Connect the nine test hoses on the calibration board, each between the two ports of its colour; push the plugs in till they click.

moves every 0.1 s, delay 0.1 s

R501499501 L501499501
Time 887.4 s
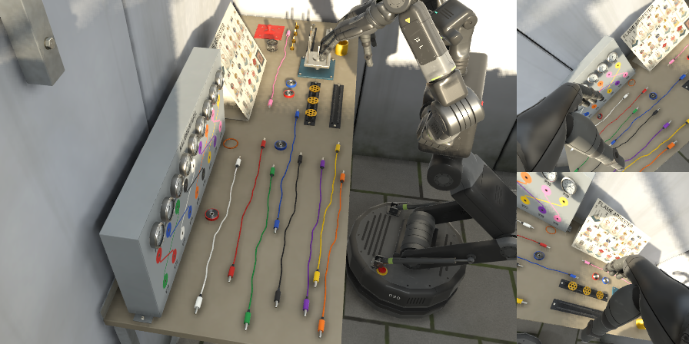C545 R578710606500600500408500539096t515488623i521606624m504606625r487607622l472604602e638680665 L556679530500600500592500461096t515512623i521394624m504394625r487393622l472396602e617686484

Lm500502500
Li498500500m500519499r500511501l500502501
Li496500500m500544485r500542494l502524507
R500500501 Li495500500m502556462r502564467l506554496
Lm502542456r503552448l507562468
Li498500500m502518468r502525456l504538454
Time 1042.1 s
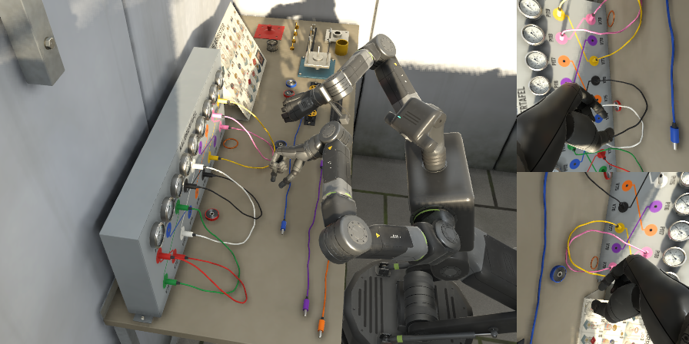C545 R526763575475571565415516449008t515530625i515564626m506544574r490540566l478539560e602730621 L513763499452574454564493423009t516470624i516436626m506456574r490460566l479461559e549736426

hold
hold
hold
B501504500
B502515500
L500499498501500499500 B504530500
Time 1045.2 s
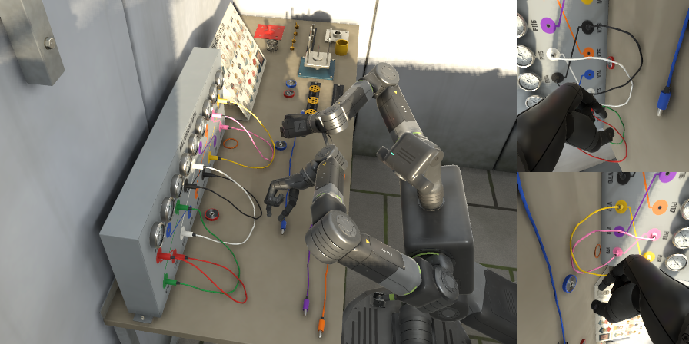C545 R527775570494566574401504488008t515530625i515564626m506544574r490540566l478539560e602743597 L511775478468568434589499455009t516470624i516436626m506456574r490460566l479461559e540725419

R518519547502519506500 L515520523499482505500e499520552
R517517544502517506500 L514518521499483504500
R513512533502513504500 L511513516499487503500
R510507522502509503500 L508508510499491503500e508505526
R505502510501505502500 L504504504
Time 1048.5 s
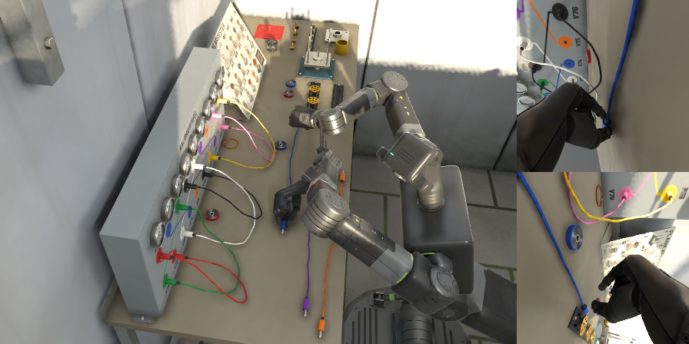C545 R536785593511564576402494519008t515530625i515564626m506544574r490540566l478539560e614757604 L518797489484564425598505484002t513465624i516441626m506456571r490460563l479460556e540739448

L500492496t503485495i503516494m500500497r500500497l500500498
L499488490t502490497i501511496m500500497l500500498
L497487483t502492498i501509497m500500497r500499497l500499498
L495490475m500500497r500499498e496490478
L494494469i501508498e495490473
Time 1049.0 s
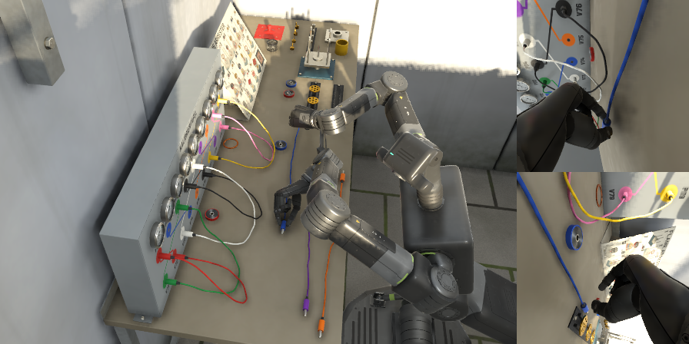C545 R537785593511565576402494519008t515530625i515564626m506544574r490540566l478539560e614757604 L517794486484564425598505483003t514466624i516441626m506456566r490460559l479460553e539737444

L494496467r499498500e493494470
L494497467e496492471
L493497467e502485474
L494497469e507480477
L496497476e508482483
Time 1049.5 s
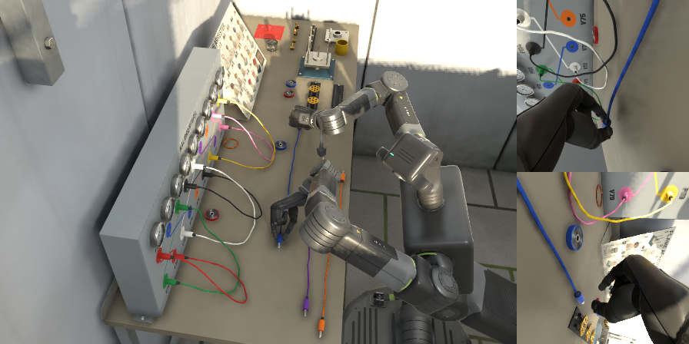C545 R536785593511564576402494519008t515530625i515564626m506544574r490540566l478539560e614757604 L513793471484564425598505483003t514466625i516441626m506456564r490458558l478459552e537732430

L498499483e506489490
Le503494495
L500499496
hold
hold
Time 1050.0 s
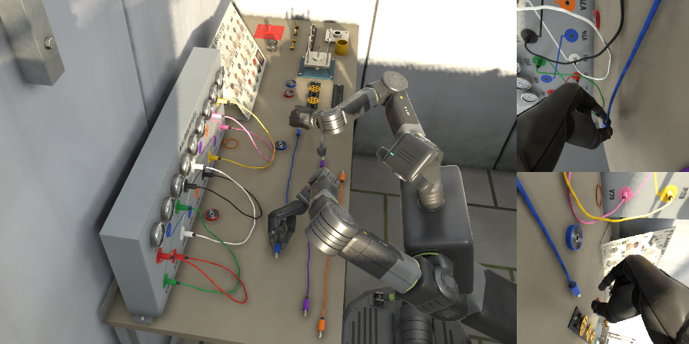C545 R536785593511565576402494519008t515530625i515564626m506544574r490540566l478539560e614756604 L512792464484564425598505483003t514466625i516441626m506456564r490458558l478459552e540726425

hold
hold
R500504498500499500500
R499510497500498499500
R498519496501497499500
R498523496501497500500
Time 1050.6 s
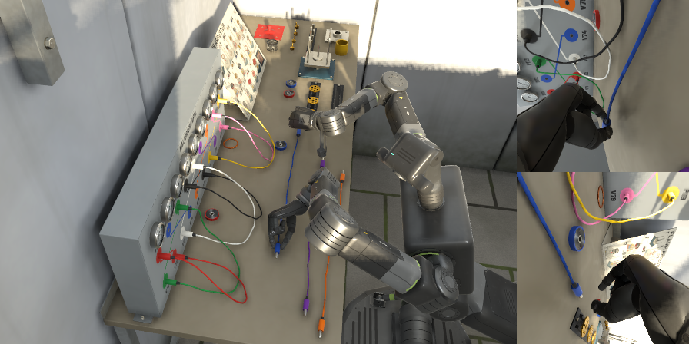C545 R536787593510565576402495517008t515530625i515564626m506544574r490540566l478539560e614757604 L512792464484564425598505484003t514466625i516441626m506456564r490458558l478459552e540726425

R499523497500497500500
R500519498
R500512499
R501507499
hold
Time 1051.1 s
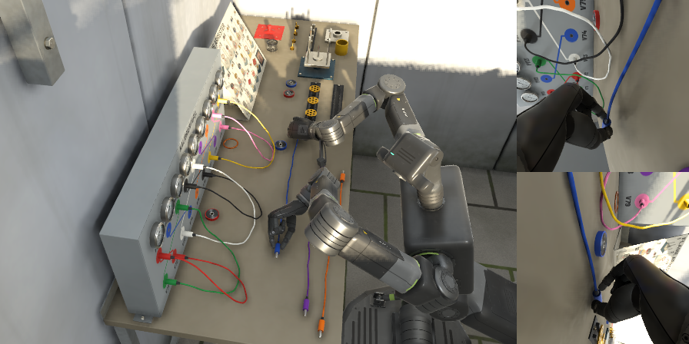C545 R535797592508564576401496514008t515530625i515564626m506544574r490540566l478539560e614760604 L512792464484564425598505484003t514466625i516441626m506456564r490458558l478459552e540726425

Rt501499500
hold
Rt503499500
Lt501492498i502509497
Rt502505500i500494500
R501498499
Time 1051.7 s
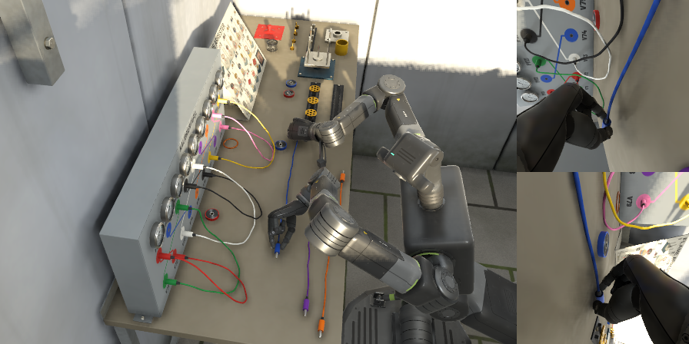C545 R535797592508564576401495514008t513530624i515564626m506544574r490540566l478539560e614761604 L512792464484564425598505484003t514466625i516441626m506456564r490458558l478459552e540726425

Ri501494500
Rt502501500
Rt502506498i501492497m500500499r500500499l501500499
Rt502512496i502487495m500500497r500500497l501500497
Rt502515495i502486494
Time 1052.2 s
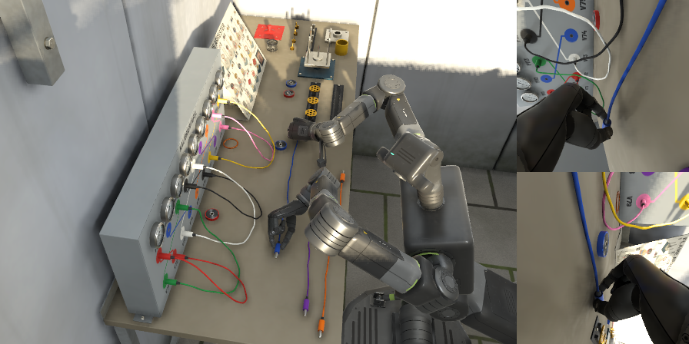C545 R535797592508564576401495514003t514533625i516559626m506544574r490540566l478539560e614761604 L512792464484564425598505484003t514467625i517442626m506456564r490458558l478459552e540726425

Rt502510497i501492497m500500497r500500497
Rt502508498i501494498m500500497r500500497l501501497
R500498499t502509498i501492498m500500497 Lt501489497i501510497
R500494498t502512496i502488496m500500497r500500497 Lt501485495i501513495r500500499
R500489496t502513496i502487496m500500497r500501497l500500498 L500498499t502485495i502514495l500499499
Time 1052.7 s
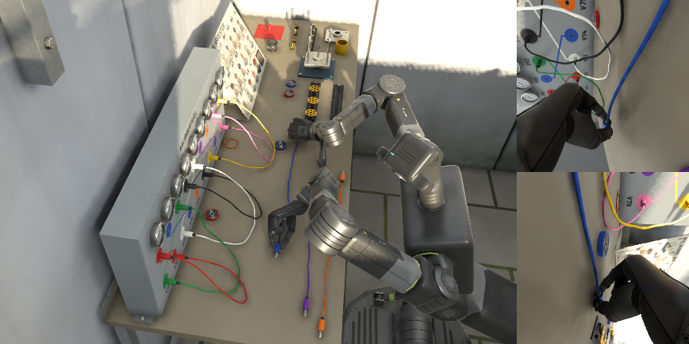C545 R535797592508564576401495514003t514534624i516559625m507544569r490540561l479540555e614761604 L512792464484564425598505484003t514467625i516442626m506456564r490458558l478459552e540726425

R499482491501499500500m500500497l500500498 L500497498500501499500m500499499
R498476485500497499500t502513496m500500497r500501497l500500498e492484495 L499494497501503499500r500499499
R494473474500494498500e485480493 L497489494501507498500
R491472464499490497500m500500497r500501498l500501499e482477491 L494483490501511498500
R488474454499486495500e476476488 L492478487502514497500
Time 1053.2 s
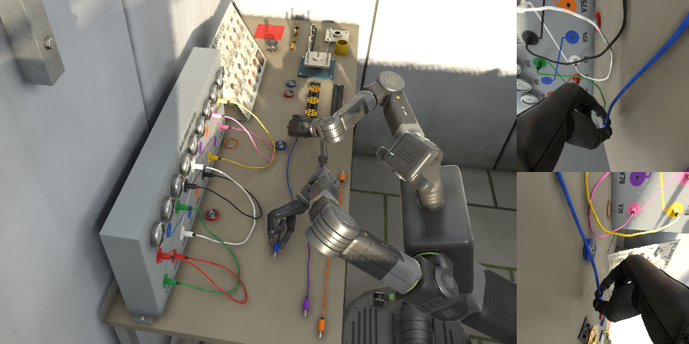C545 R534789587506564576401496510002t514534624i516558626m507544565r490541558l479540552e611755603 L511790463482565426598504480002t513466624i517442626m506455563r490457556l478458551e540725422

R487474449498484495500e475474485 L491475486502516496500
R486475446498483494500m500501499r500501499l500501499e474473483 L490473486502518496500
R485476446498483494500e474473481 L490473485502518495500
R485476447498483494500e475475480 L490473485502518495500
R485476447498483495500e476476478 L490474485502517495500
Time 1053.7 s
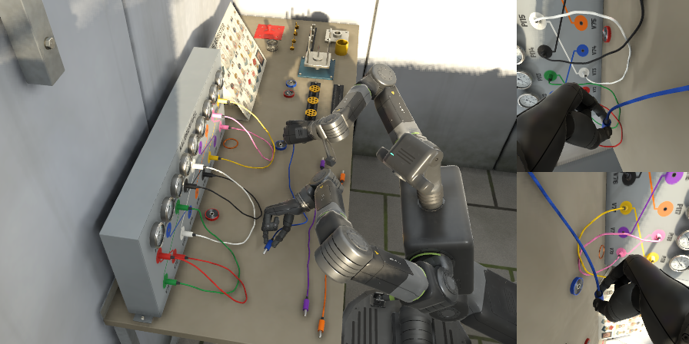C545 R526778563492566575401505484002t514534624i516558626m507545563r490542556l478541551e599743595 L506779458467568435589499454002t513466624i517442626m506455563r490457556l478458551e544721402

R486476447498483495500e477479478 L490474486502517496500t504483495i502517494r500500499
R485475447498483495500e477480476 L490474485502517496500t504485495i502515494m500500499
R485477447498483495500e477482475 L490474485502517496500t504483494i502517493
R485479447498482496500e478484474 L489475485503518497500t503485495i501515494
R485485446498483498500t502516495i503484494r499501500e477488474 L488478485503518499500t503483495i501517494
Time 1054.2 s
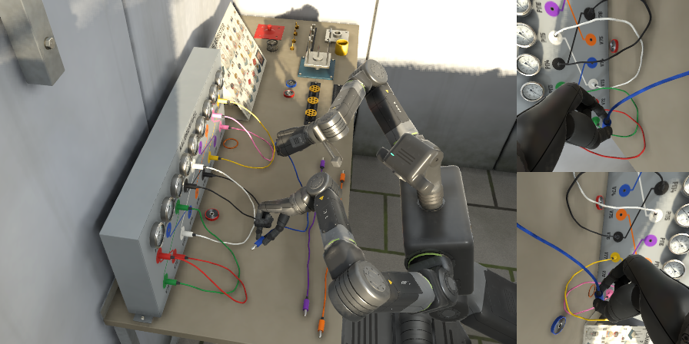C545 R518767537478570568411513457003t514534624i516558626m507545563r490542556l478542551e587732584 L500767451456573448572494431002t514466624i517442626m506455563r490457556l478458551e549724382

R485491445499483499500t502519494i503481493e476492475 L486482484503517500500t504480493i503519492
R484496444499483501500t503521492i504479491e475495474 L485485485503517502500t504478492i504522491
R484499445499483502500t502514496i503486495r500501499e475497473 L485486485504517503500t504480493i504520492
R485501445498484503500t502515495i502484494e476499473 L485487485504517503500t504478492i504522491
R485500445498484503500t504518493i500482492e477501473 L485486485504516503500t504475490i502525489
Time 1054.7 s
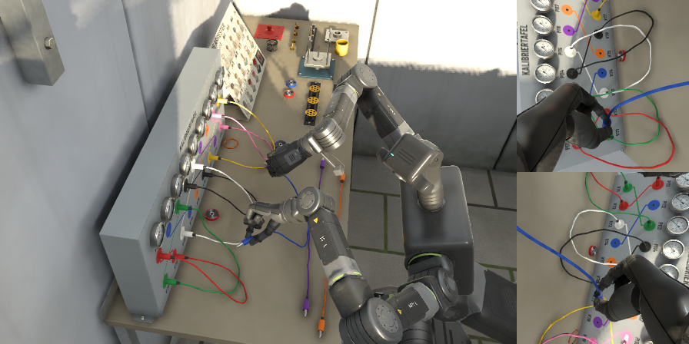C545 R509763510460571558427514433002t513535624i519558626m507545563r490543556l478542551e575727571 L492759445443575467549498413002t514465624i518442626m506455562r490457556l478458551e554732366

R485500445498484503500t505521492i502479491e477503471 L485487486504516503500t505473488i503527487
R484500445499483502500t505524491i503477490e477505470 L484486486504517503500t505474490i505525489
R484500446499483502500t505526489i503474488e478506470 L484486486504517503500t505478492i503522491
R483501449499483503500t506527488i502473486e480508473 L484487486503517504500t505476490i504525489
R478504458498484504500 L482489490503517505500t505473488i505527487
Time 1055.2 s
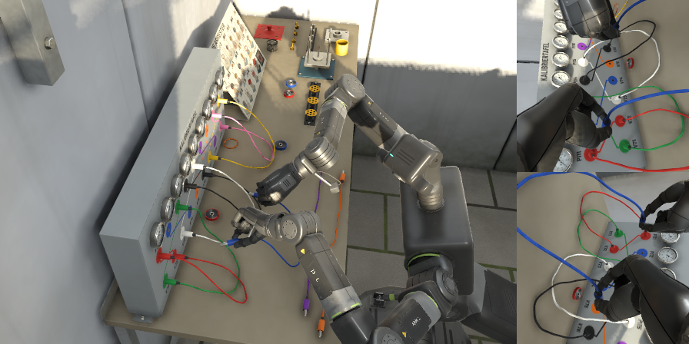C545 R500764482444571544447510416001t512535624i520558626m507545563r490543556l478542551e564728556 L484753439433574489523507403002t513465624i516442626m506455562r490457556l478458551e557742357

R470507469499484504500t509527489i504473487 L479491494503517505500t505475489i505525488
R459512486500484504500 L475495500503516505500t505473488i505527487
R452515498500484505500 L472498505503516506500t504480493i503520492
R451518506500486505500e486529503 L471501508502514506500t504486496i502513496
R455518508500488505500 L472502510502512506500e480508516
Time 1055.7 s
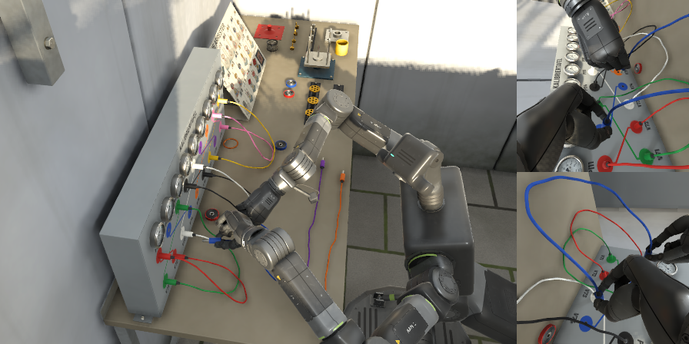C545 R483768468431567526471507405002t514534624i516557625m507545563r490543555l478542551e555738549 L472750437428568513495513401002t513465624i516442626m506455562r490457556l478458551e553749357

R463519508500492503500 L475503510501508504500i501514495
R472518509500496502500 L478503511
R480517514t505525490i504477490 L481504510t502486496
R486514520t503517494i502485494 L484504509
R492510526t503513496i502488496 L489502507500500501500
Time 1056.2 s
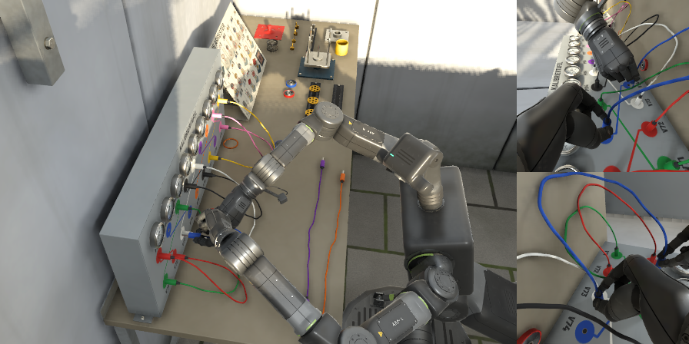C545 R465777472425564518482507402002t515534624i516558625m507545563r490543555l478542551e551748549 L459752442427564523482514403003t515466625i516441626m506455562r490457556l478458551e545751364

R496507528 L493501506
R498504524t501514496i502486495 L495500504
R499503516 L497500503
R500501508 L499500502
hold
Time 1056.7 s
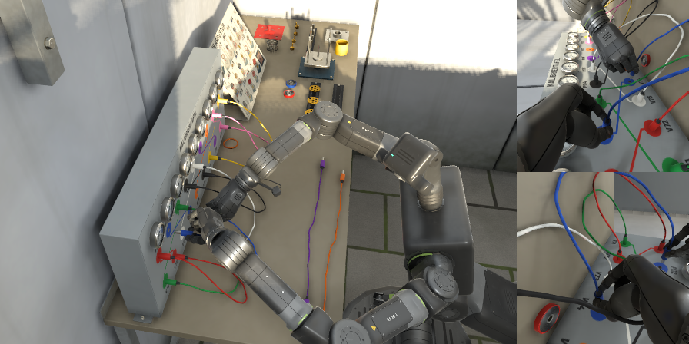C545 R462781483425564518482507402003t515534624i516558626m507545563r490543555l478542551e552752556 L455753444426564523482514403003t514466625i516441626m506455562r490457556l478458551e542752368

hold
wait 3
R502499502 L502498502
hold
hold
hold
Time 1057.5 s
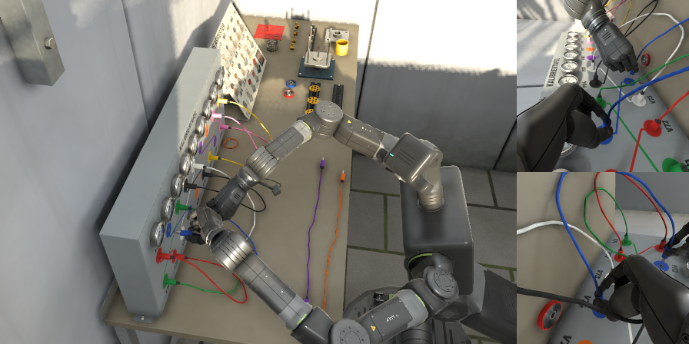C545 R462782484425564518482507402003t514534624i516558626m507545563r490543555l478542551e553753557 L455753445426564523482514403003t514466625i516441626m506455562r490457556l478458551e542752368

Lt501486495
hold
R501498501 L501498501
R499498501500499500500 L499498502499501499500
R497498501500499499500 L497498503
